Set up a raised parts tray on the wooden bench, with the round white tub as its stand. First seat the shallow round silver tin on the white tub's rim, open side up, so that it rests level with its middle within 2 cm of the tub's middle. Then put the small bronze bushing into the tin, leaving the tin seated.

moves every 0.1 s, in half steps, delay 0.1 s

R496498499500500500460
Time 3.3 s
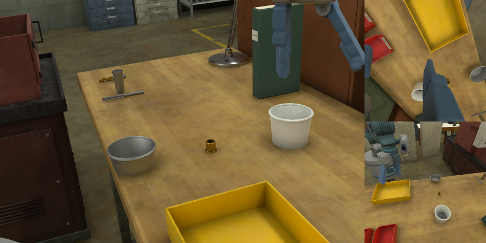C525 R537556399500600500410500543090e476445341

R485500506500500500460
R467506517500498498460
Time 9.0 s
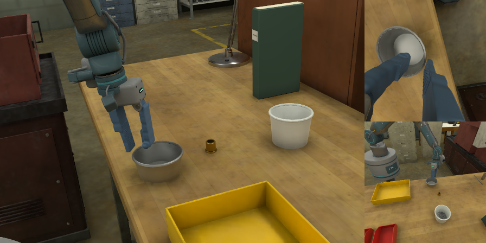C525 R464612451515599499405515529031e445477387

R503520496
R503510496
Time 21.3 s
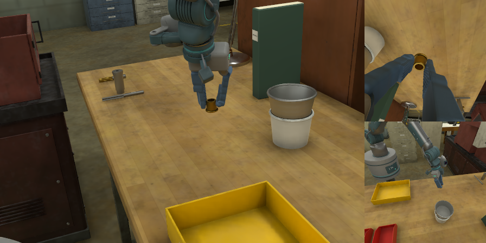C525 R508592468507594534402500521024e470472377

R590448518500526500500
R600468520500526500500
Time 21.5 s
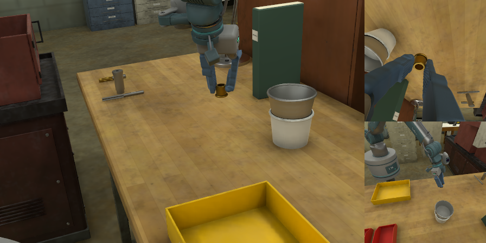C525 R515584469510594532405500530024e472471376

R604482519500526500500
R606490519500526498500
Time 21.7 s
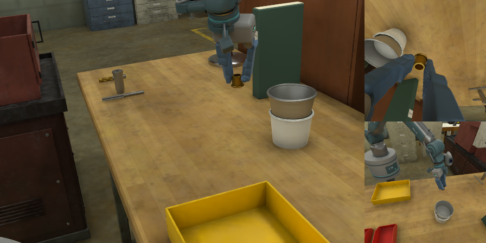C525 R525581471513594531408500539024e476475376

R598496518502524498500
R589502516502522498500
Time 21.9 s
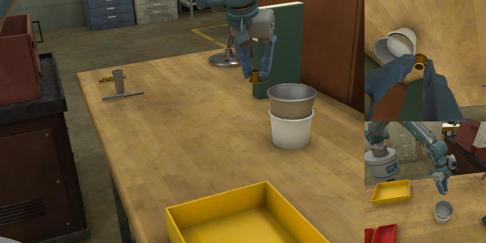C525 R536580473515594529412500547024e480482378

R573508514
R557512511500506498500
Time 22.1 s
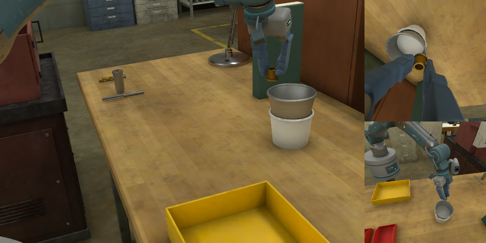C525 R546581475517594528416499554024e485490380

R536518506
R518518501
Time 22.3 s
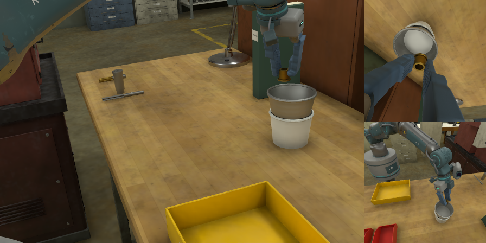C525 R552582476518594528417500556024e488498381

R506510499
R498502498502500498500
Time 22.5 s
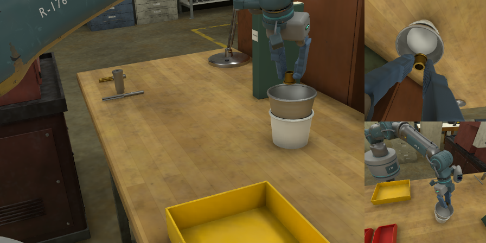C525 R555584477518594528417500556024e489502382

hold
R496496497
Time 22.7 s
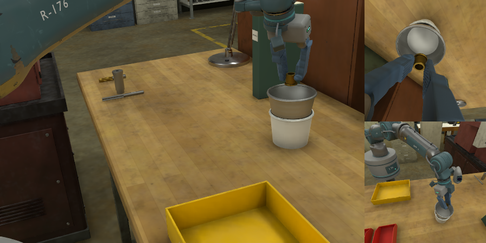C525 R555585477519594528417500556024e489503382

hold
hold
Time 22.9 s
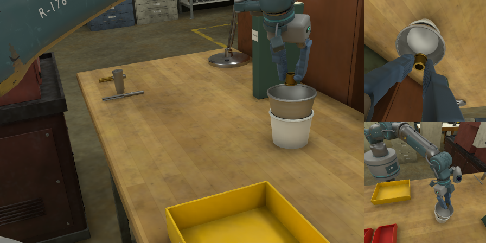C525 R555585477519594529417500556024e489502381

R497518495
R497538493
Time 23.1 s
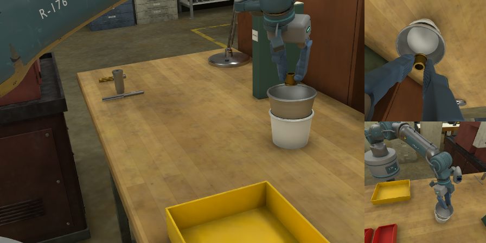C525 R555585477519594528417500556024e489502381

R497554495
R498550498
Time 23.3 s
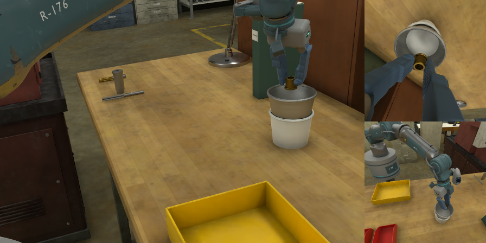C525 R555589477519594528417500556024e490504382

R496544497
R496532497
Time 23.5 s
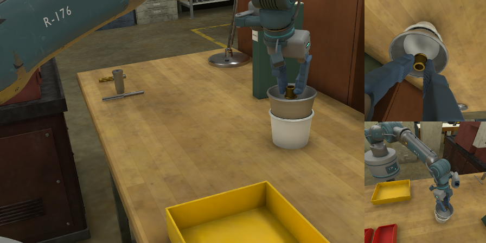C525 R555595477519594528417500556024e490507382

R496522497
R496514497
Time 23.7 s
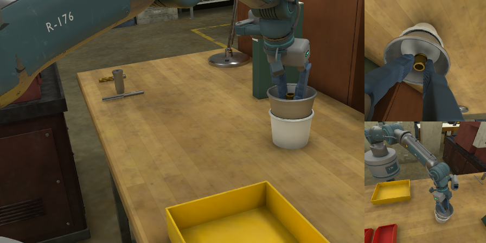C525 R555599477519594528417500556024e490509383

hold
hold
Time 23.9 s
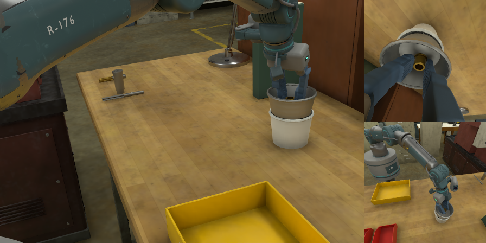C525 R555600477519594528417500556024e491510383

R497500495500500500510
R497498495500500500507
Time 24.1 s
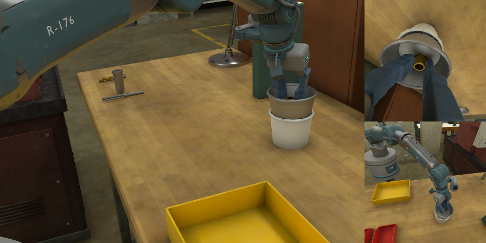C525 R555600477519594529417500556024e491510383

hold
hold
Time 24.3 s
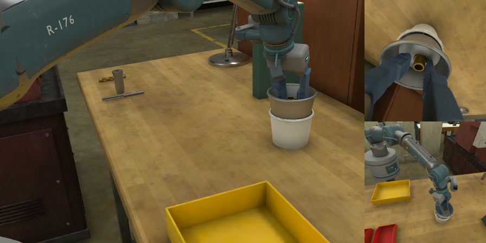C525 R555601477519594529417500556031e491510383

hold
R496494497
R494488499
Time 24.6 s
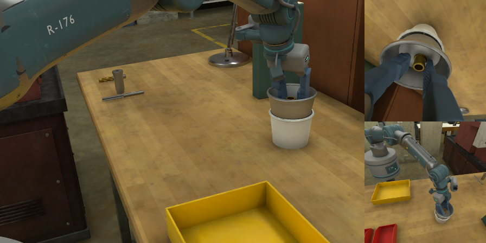C525 R555601477519594529417500556031e491510383

R494476499
R494460499
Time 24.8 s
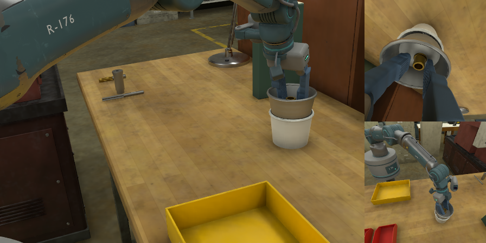C525 R555600477519594529417500556031e490510383

R494446497
R493432493
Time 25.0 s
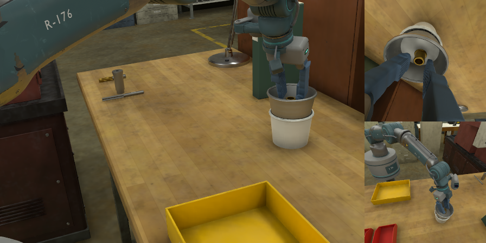C525 R555595477519594529417500556031e490508383

R490420488
R488420484
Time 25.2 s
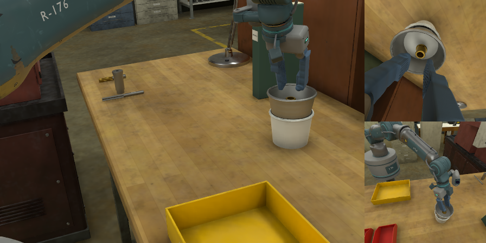C525 R554589477519594529417500556031e489503382

R487428482
R487442482
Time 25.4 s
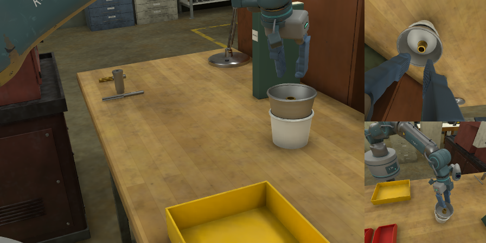C525 R553581475519594529417500556031e488497380

R488456484
R492474489
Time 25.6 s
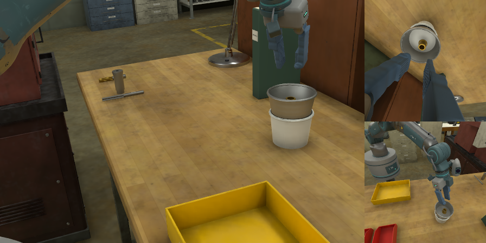C525 R552575474519594529417500556031e487491379

hold
hold
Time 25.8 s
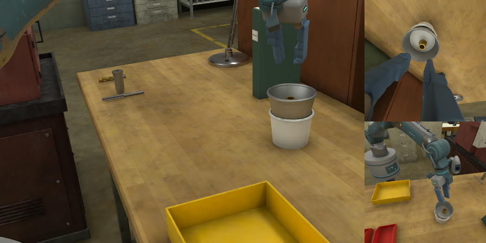C525 R552573473519594529417500556031e487488378

hold
hold
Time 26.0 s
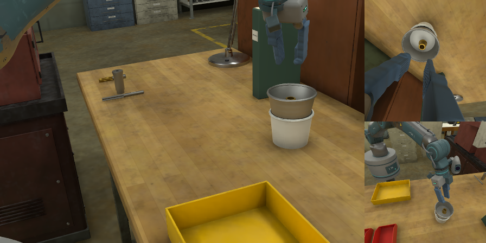C525 R552573473519594529417500556031e487489378

hold
hold
R494496497
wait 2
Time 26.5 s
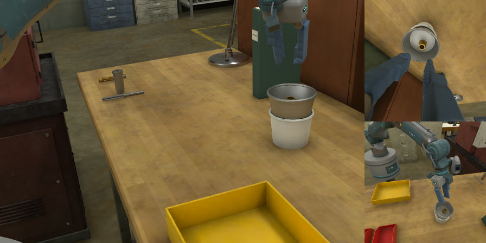C525 R552573473519594529417500556031e487488378

hold
hold
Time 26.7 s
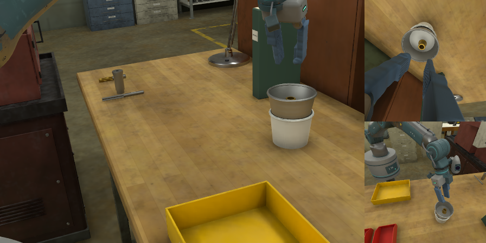C525 R552573473519594529417500556031e486488377

hold
hold
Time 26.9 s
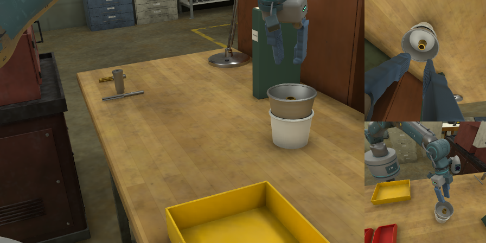C525 R552573473519594529417500556031e486488378

hold
hold
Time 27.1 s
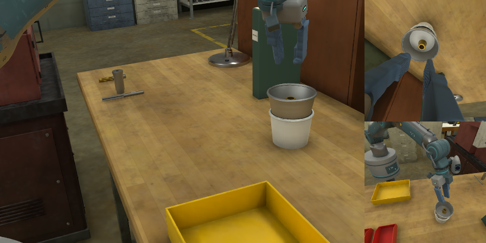C525 R552573473519594529417500556031e486488378

hold
hold
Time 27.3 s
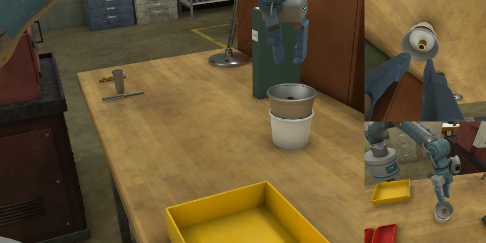C525 R552573473519594529417500556031e486488378

done
